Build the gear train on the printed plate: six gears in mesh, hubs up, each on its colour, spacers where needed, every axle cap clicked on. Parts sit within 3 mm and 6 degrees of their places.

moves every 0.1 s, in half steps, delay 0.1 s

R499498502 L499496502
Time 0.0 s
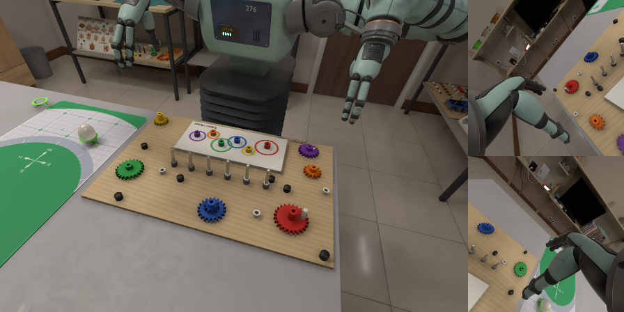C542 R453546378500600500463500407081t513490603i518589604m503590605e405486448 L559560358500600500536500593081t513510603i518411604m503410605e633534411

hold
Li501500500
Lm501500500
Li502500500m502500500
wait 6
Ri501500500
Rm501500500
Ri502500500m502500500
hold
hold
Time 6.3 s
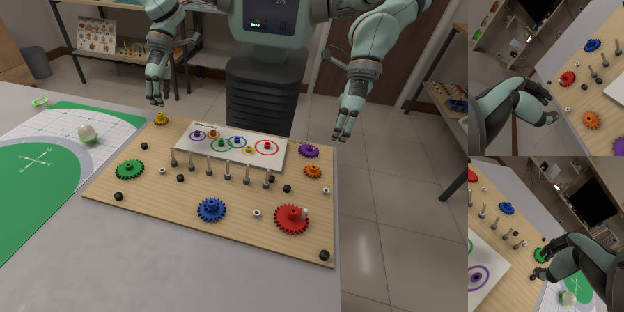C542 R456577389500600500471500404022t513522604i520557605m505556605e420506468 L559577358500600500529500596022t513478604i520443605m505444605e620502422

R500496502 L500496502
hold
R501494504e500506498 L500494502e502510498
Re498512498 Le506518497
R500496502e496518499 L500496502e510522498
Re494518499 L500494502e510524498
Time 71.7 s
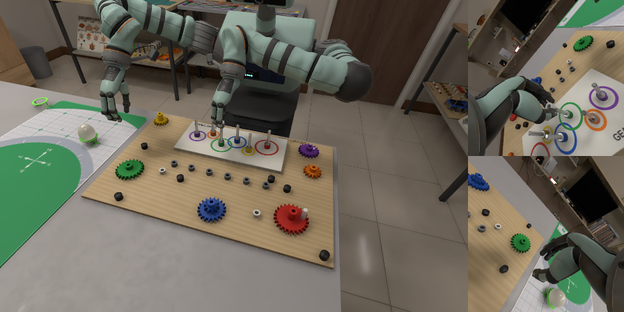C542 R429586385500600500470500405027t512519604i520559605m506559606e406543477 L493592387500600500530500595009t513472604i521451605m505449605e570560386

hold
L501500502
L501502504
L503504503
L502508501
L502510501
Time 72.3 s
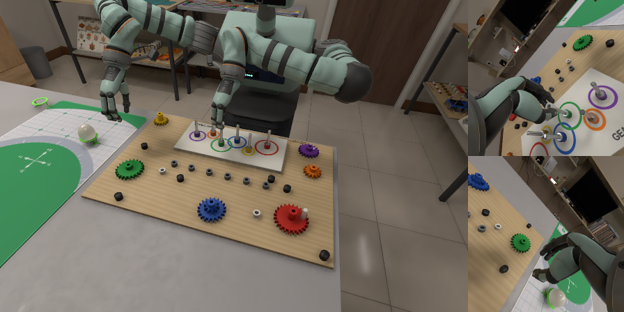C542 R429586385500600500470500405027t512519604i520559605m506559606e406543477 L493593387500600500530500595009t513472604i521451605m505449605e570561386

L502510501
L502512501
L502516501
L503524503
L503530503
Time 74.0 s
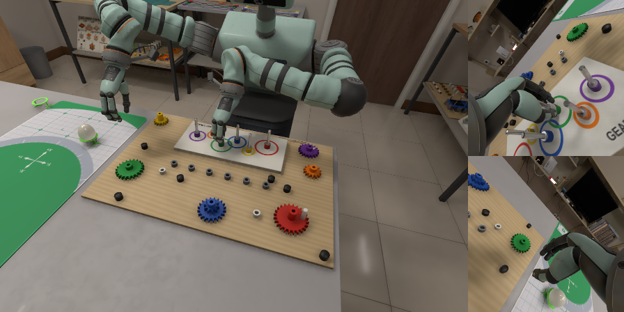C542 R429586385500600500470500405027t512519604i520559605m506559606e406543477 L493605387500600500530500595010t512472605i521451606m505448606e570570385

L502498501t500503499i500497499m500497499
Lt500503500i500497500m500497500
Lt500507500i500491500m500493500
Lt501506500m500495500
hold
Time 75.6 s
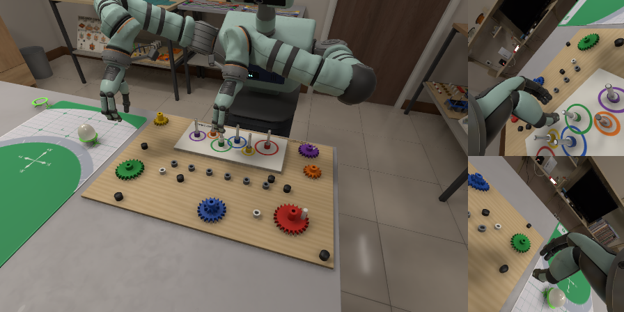C542 R429586385500600500470500405027t512519604i520559605m506559606e406543477 L495591381500600501530499595027t513481604i520441605m505441605e573562386

L540512409e535554492
L540514407e532552497
L540514407
L540518407
L540522407
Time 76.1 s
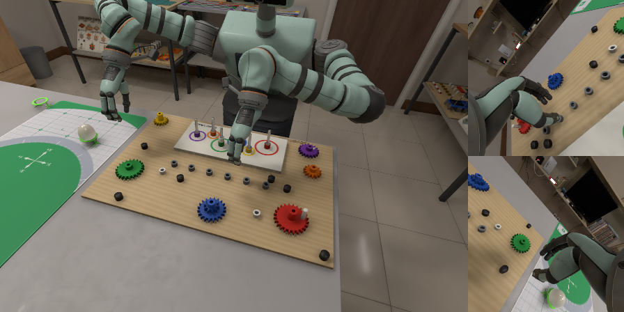C542 R429586385500600500470500405027t512519604i520559605m506559606e406542477 L505596355500600501530499595027t513481604i520441605m505441605e583574384

L540524407
L536526417
L531526426
L522524448
L513522473
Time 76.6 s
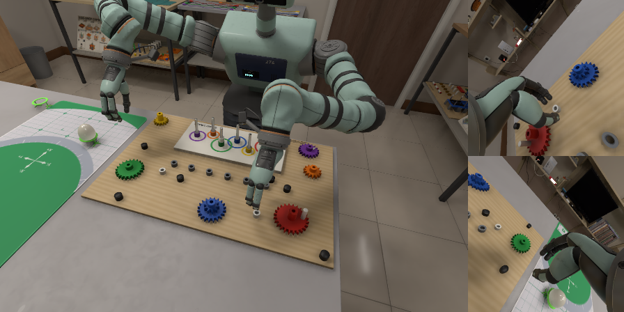C542 R429586385500600500470500405027t512519604i520559605m506559606e406542477 L514603332501600502530498595027t513481604i520441605m505441605e586581384

L504516493
L500510500
L501508504
L501504504
L501500502
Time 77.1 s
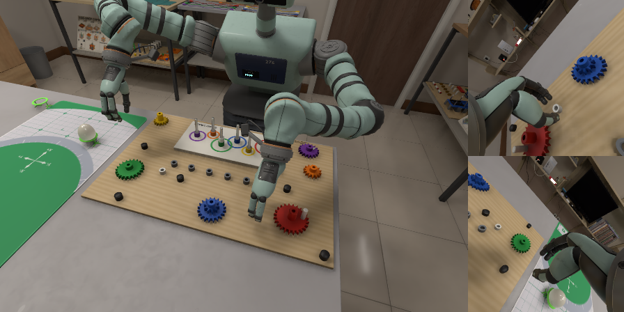C542 R429586385500600500470500405027t512519604i520559605m506559606e406542477 L515608329500600501530499595027t513481604i520441605m505441605e586584385

hold
hold
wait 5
L503506503
L504512505498500501500
L503514503
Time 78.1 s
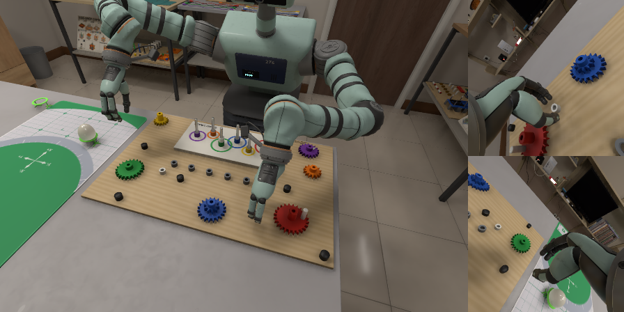C542 R429586385500600500470500405027t512519604i520559605m506559606e406542477 L515609329500600500530500596027t513481604i520441605m505441605e587584385

L501512502
L501508502
L501502504
hold
hold
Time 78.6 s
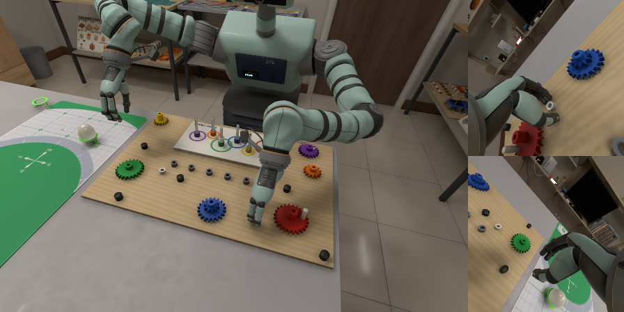C542 R429586385500600500470500405027t512519604i520559605m506559606e406542477 L515612330500600500530500595027t513481604i520441605m505441605e587586385

Lt500498500i500503500m500503500
Lt500495500i500506500m500505500
hold
Lt500496500i500506500m500505500
Lt500497500i500506500m500505500
Lt500497500i500506500m500505500
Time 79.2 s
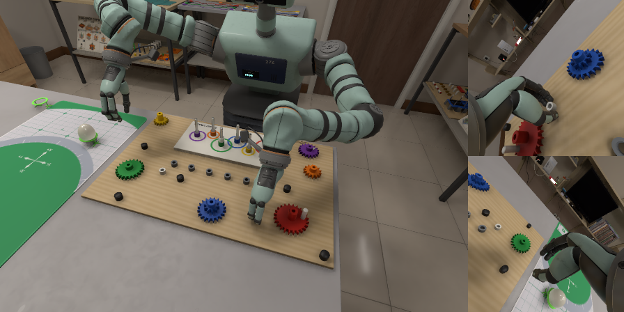C542 R429586385500600500470500405027t512519604i520559605m506559606e406542477 L515612330500600500530500595016t513476604i520448606m505446605e587586385

Lt500497500i500506500m500505500
Lt500496500i500506500m500505500
Lt500501500i500503500m500503500
L502498501t500496499i500503499m500502499
hold
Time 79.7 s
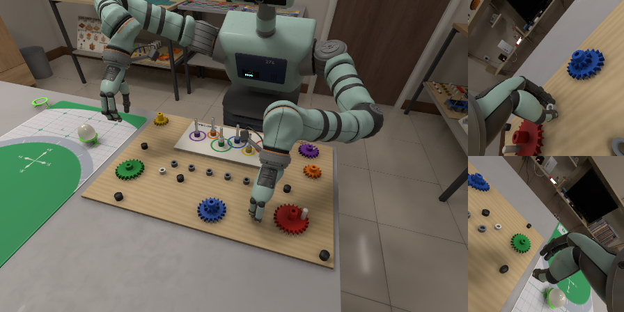C542 R429586385500600500470500405027t512519604i520559605m506559606e406542477 L515612330500600500530500595010t513475605i520454606m505452606e587586385

Lt501493499i499503499m500502499
hold
hold
hold
L500476508
L495452518
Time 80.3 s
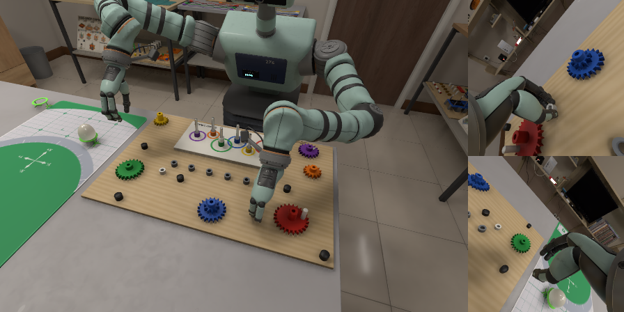C542 R429586385500600500470500405027t512519604i520559605m506559606e406542477 L515612330500600500530500596009t513474605i520454606m505452606e587586385

L483442542
L472442569
L468450582
L465460587
L462466590
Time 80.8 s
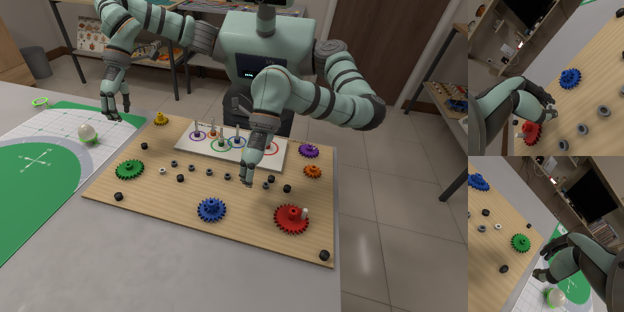C542 R429586385500600500470500405027t512519604i520559605m506559606e406542477 L509598345500600499530501596009t513474605i520454606m505451606e586580384

L460470593
L461474595
L463476594
L462480597
L462482597
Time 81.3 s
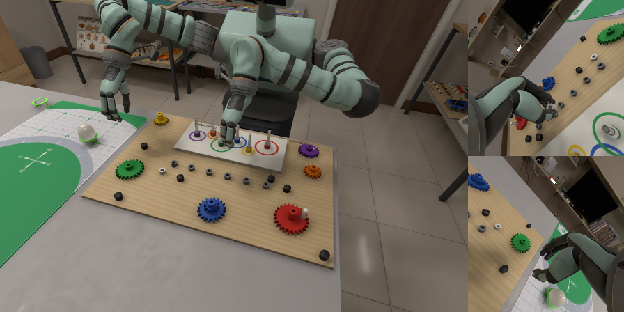C542 R429586385500600500470500405027t512519604i520559605m506559606e406542477 L498592370500600499530501596009t513474605i520454606m505451606e578570384

L461486595
L462490592
L468494584
L473500572e454480515
L484506544e471502507
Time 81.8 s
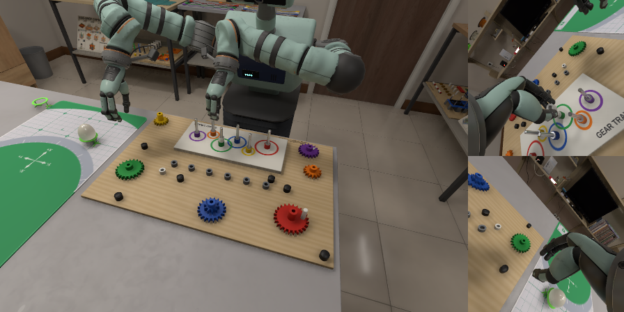C542 R429586385500600500470500405027t512519604i520559605m506559606e406542477 L488590395500600499530501596009t513474605i520454606m505451606e565556388

L493510519
L500506506
hold
hold
hold
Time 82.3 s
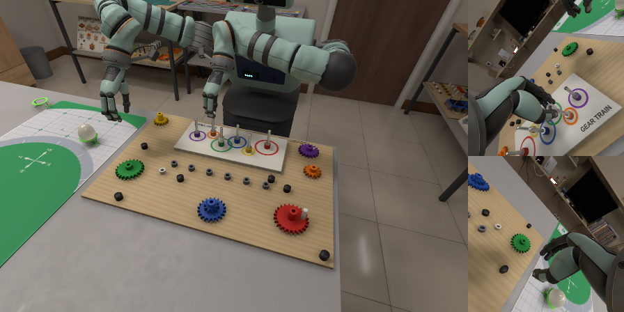C542 R429586385500600500470500405027t512519604i520559605m506559606e406543477 L486592399500600500530500596009t513474605i520454606m505451606e561556390

hold
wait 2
L502498501
L504500501
L504504501
L502506501
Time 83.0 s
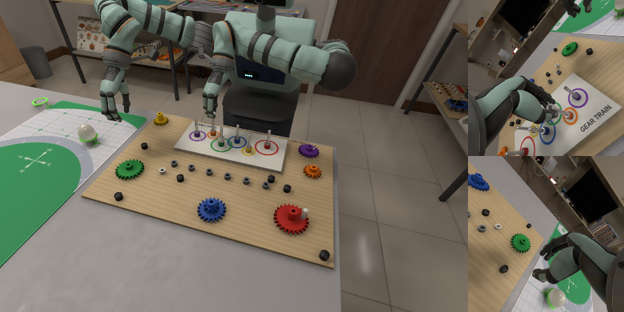C542 R429586385500600500470500405027t512519604i520559605m506559606e406543477 L487593399500600500530500595009t513474605i520454606m505451606e561556390

L501508502
L502510501
L502512501
L502518501
L502524501
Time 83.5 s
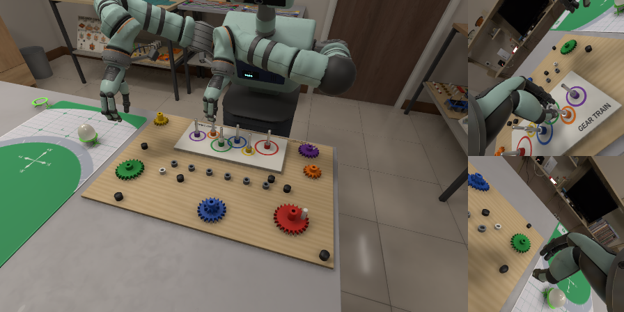C542 R429586385500600500470500405027t512519604i520559605m506559606e406543477 L487596399500600500530500595009t513474605i520454606m505451606e561558389

L502528501
L502528501501500502500
L502522501
L502514501e501530496
L502506501
